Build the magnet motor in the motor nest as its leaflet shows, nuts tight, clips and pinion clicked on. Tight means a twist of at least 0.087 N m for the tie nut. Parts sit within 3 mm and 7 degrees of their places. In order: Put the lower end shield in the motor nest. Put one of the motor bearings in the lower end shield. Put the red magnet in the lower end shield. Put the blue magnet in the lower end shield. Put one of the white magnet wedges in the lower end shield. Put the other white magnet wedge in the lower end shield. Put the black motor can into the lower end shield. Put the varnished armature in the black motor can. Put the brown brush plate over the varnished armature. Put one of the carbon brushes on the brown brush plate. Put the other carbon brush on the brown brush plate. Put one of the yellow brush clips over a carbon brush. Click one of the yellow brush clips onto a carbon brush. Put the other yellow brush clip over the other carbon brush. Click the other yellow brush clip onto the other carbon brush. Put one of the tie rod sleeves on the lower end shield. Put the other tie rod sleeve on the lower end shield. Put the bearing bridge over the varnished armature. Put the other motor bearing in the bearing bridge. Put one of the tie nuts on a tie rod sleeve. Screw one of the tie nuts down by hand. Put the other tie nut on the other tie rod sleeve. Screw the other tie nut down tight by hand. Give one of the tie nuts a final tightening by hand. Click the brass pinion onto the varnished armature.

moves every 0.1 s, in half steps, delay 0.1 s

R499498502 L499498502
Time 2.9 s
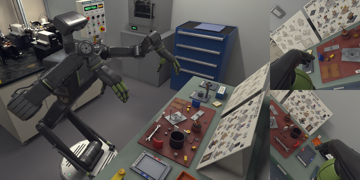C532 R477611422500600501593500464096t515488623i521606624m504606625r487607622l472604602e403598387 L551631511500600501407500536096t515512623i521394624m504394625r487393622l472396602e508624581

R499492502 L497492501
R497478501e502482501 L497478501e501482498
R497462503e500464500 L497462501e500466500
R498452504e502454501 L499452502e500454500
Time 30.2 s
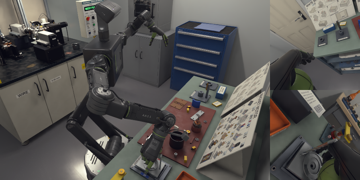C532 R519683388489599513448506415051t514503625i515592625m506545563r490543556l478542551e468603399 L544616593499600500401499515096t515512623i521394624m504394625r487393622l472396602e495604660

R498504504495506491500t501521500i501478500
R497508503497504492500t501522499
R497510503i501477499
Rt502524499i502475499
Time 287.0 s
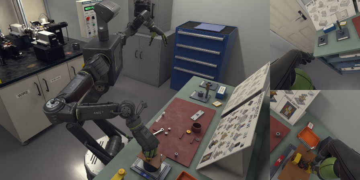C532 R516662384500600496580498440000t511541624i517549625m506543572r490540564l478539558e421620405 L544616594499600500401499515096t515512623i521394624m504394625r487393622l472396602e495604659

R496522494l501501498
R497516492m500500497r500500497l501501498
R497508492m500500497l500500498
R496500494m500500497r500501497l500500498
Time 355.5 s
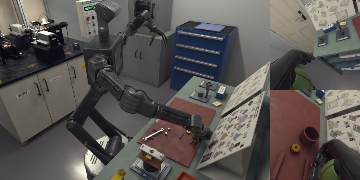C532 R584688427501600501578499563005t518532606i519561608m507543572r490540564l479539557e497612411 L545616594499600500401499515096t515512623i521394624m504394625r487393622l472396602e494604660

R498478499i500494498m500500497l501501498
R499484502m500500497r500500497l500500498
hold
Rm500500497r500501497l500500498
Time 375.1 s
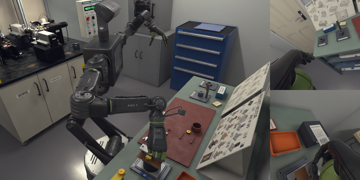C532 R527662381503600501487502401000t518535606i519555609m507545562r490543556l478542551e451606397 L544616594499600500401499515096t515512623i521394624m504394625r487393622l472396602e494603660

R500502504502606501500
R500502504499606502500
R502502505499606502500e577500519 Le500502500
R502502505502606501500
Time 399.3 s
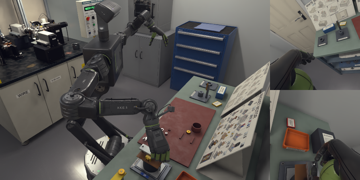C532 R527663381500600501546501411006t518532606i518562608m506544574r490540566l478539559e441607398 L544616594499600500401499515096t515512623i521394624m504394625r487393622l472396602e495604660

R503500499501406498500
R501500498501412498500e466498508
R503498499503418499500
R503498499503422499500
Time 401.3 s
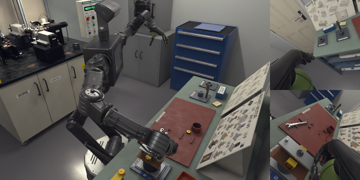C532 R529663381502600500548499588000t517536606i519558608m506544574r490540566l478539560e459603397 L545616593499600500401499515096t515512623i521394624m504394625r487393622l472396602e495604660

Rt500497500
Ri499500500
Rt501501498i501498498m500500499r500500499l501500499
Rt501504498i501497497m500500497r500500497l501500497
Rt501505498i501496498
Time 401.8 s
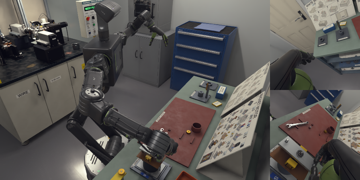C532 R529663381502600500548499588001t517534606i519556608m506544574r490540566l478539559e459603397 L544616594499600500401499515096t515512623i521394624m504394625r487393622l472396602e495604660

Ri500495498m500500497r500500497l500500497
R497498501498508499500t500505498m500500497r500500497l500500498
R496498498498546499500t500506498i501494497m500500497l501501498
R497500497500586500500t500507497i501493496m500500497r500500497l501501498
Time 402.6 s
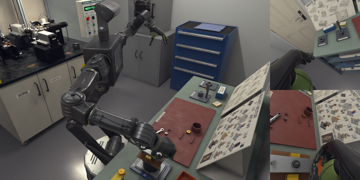C532 R529663381500600500592500538000t517535606i519556608m506544566r490540559l479540553e440607398 L544616594499600500401499515096t515512623i521394624m504394625r487393622l472396602e495604660

R494500498500582500500
R494500500500580500500m500501498r499501499
R494500500500580500500
R494500500498580499500
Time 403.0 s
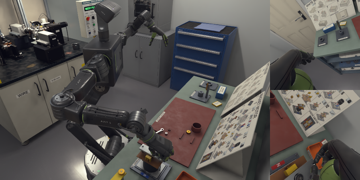C532 R528662380501600501598499478000t518536606i518556608m506544564r490541557l478541551e431610400 L544616594499600500401499515096t515512623i521394624m504394625r487393622l472396602e495604660

R493500501498584499500r500501499
R495500502498586499500
R495500502500594500500
R495500502499604502500
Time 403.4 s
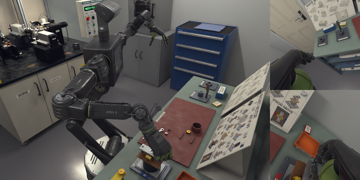C532 R528663380502600501568500426000t518536606i518556608m506545563r490542556l478541551e433608399 L544616594499600500401499515096t515512623i521394624m504394625r487393622l472396602e495604660

R495500502499610502500
R495500502500610500500e600480494 Le500502500
R496500505500610500500e557488498 Le495494502
R496500505499610502500e601480507 Le493494501
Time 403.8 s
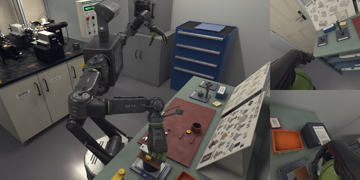C532 R527663381502600502495502400000t519536606i519556608m506545563r490542556l478541551e451605397 L544616594499600500401499515096t515512623i521394624m504394625r487393622l472396602e495605659

R498500504498612504500
R500500504499612502500
R500502504500610500500e574502520
R501502503500610500500 Le498500499
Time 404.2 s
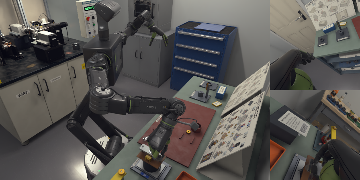C532 R527663382502600501423502436000t518535606i519555608m506545563r490542556l478541551e471603399 L545616594499600500401499515096t515512623i521394624m504394625r487393622l472396602e495604660

R499500502500582500500
R498500499501538498500
hold
hold
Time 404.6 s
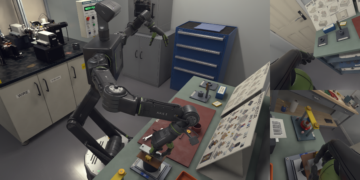C532 R527664382501600501401502488000t518535606i519555608m506545563r490542556l478541551e481603402 L545616594499600500401499515096t515512623i521394624m504394625r487393622l472396602e495604660

Rt499506497i501494497r500501499
R498500499t500503499i501497499
Rt500499500i500501500r500499500
Rt500497500i500503500r500499500
Rt500495500i499505500
hold
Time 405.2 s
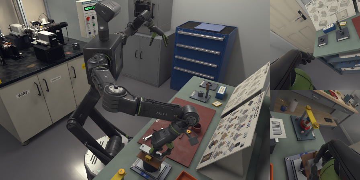C532 R527664382502600501401502488001t518534606i519556607m506545563r490542556l478541551e481603402 L545616594499600500401499515096t515512623i521394624m504394625r487393622l472396602e495604660

Rt500499500i499504500m500499504r500500503l500499502
R499492502t500501500m500500506r500499503l500498505
R498484504m500500506r500499507l500499504
R499474502m500500506
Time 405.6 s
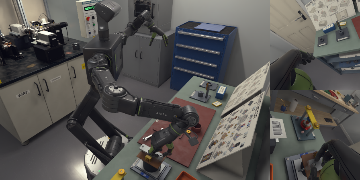C532 R527664382502600501401502488007t518531606i518561608m506544567r490541558l478540553e480603402 L545616594499600500401499515096t515512623i521394624m504394625r487393622l472396602e495604660

R497466501m500499504l501500502
R499472502m500499504r500500502
R499486502m500500502r500500502l500500502
Rr500500502l500500502
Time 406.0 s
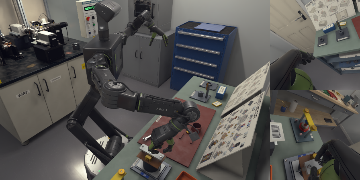C532 R527658382502600501401502488006t518532606i518562608m506543573r490541564l479540557e480598402 L544616594499600500401499515096t515512623i521394624m504394625r487393622l472396602e495604660

Rm500500501
R497498501
R500484506500494500500l500500501
R502462512500484500500
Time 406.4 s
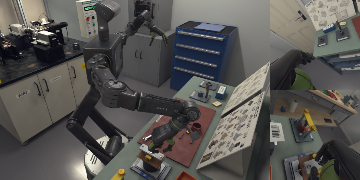C532 R527658383502600501401502487006t518532606i518562608m507543574r490541566l478540559e480598402 L545616594499600500401499515096t515512623i521394624m504394625r487393622l472396602e495604660

R504456521500472500500e494460504
R505468530500460500500e488470502 Le500500500
R506486533500454500500e486486498
R508498534500452500500e488494497
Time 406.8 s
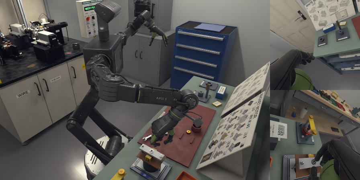C532 R529651388502600501407502464006t518532606i518562608m507543574r490541566l478540559e479591403 L544616594499600500401499515096t515512623i521394624m504394625r487393622l472396602e495604660

R508504534502452501500e486496496
R508508532502452501500
R507510531500452500500
R506510533500452500500
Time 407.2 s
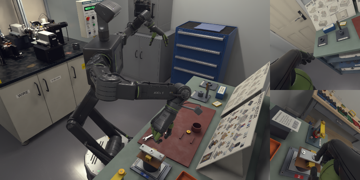C532 R531652394501600502426502433006t518532606i518562608m507543574r490541566l478540559e476591402 L545616594499600500401499515096t515512623i521394624m504394625r487393622l472396602e495604660

R508508534501452498500
R508508534501450498500
R506510533500450500500
R508510532500452500500
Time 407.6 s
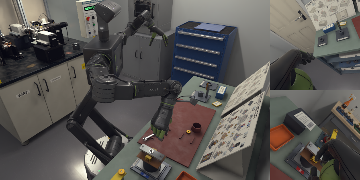C532 R532655402501600502455502411006t518532606i518562608m507543574r490541566l478540559e473592401 L544616594499600500401499515096t515512623i521394624m504394625r487393622l472396602e495604660

R508510532500452500500e488498497
R508508534500452500500
R506508533500452500500
R506510533503452499500
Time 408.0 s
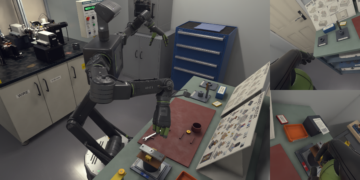C532 R534657409501600502490502401006t518532606i518562608m507543574r490541566l478540559e471592400 L545616594499600500401499515096t515512623i521394624m504394625r487393622l472396602e495604660

R507510531503452499500e481520494
R508510532500452500500e480520492
R508510532500452500500e483518495
R508510534501452498500e480520496
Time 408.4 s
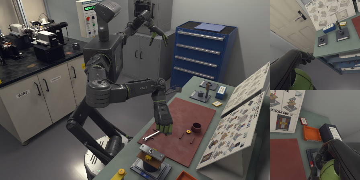C532 R536659415500600502526502403006t518532606i518562608m507543574r490541566l478540559e467595399 L544616594499600500401499515096t515512623i521394624m504394625r487393622l472396602e495604660

R506510533501452498500
R508508532501452498500
R508510532500452500500
R508512534500450500500
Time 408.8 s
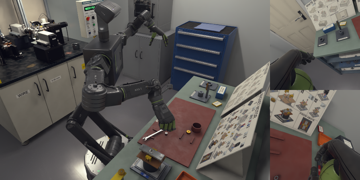C532 R539662422501600502559501419006t518532606i518562608m507543574r490541566l478540559e463599398 L544616594499600500401499515096t515512623i521394624m504394625r487393622l472396602e495604660

R508510532503450499500
R508510532503452499500
R508512532500452500500
R508514534500452500500
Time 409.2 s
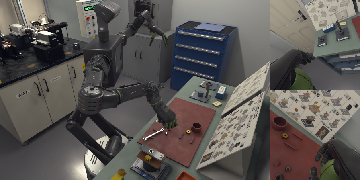C532 R541664429500600502584501446006t518532606i518562608m507543574r490541566l478540559e459601397 L544616594499600500401499515096t515512623i521394624m504394625r487393622l472396602e495604660

R508522534501452498500
R508534532501452498500
R507544525503460499500
R503550519502474501500
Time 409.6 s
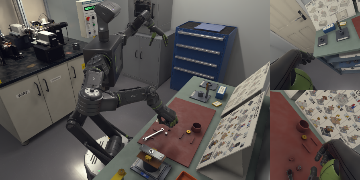C532 R543670436500600501598500478006t518532606i518562608m507543574r490541566l478540559e458603397 L544616594499600500401499515096t515512623i521394624m504394625r487393622l472396602e495604660

R501540509500486500500
R498518504
hold
R497498501
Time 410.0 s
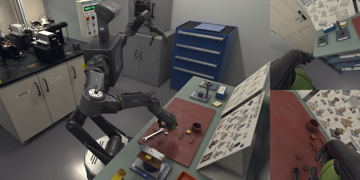C532 R543677438500600502599500488006t518532606i518562608m507543574r490541566l478540559e460604397 L545616594499600500401499515096t515512623i521394624m504394625r487393622l472396602e495604660

hold
R500508500
R500526500501500498500
R500536500e510516502 Le502500501
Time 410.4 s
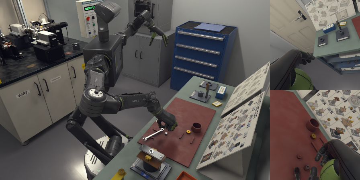C532 R543679438500600502599500487006t518532606i518562608m507543574r490541566l478540559e461604397 L544616594499600500401499515096t515512623i521394624m504394625r487393622l472396602e495604660

R500538500
R500530500
R498520499
R497510501
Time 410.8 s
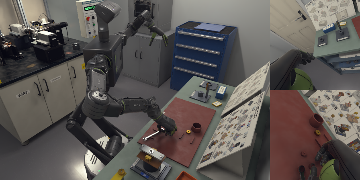C532 R544686438501600502599500487006t518532606i518562608m507543574r490541566l478540559e463607398 L545616594499600500401499515096t515512623i521394624m504394625r487393622l472396602e495604660

hold
hold
R498498499
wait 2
R499498497
hold
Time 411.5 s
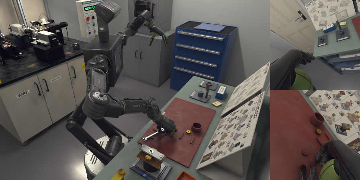C532 R544687438501600502599499487006t518532606i518562608m507543574r490541566l478540559e464607398 L544616594499600500401499515096t515512623i521394624m504394625r487393622l472396602e495604660

hold
Rt499501500i500499500
Rt500505500i501495500
Rt500505500
Ri501495500
Ri500495500
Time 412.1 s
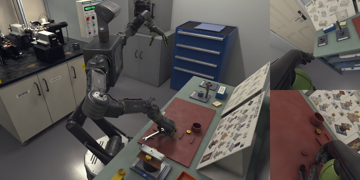C532 R544687437501600502599499487000t518535606i519558608m507543574r490541566l478540559e463607398 L544616594499600500401499515096t515512623i521394624m504394625r487393622l472396602e495604660

Rt500496500i500498500
Rt500499499i500498499m500500499
Rt500502498i500498498m500500497r500500497l501500498
Rt500505498i501496498
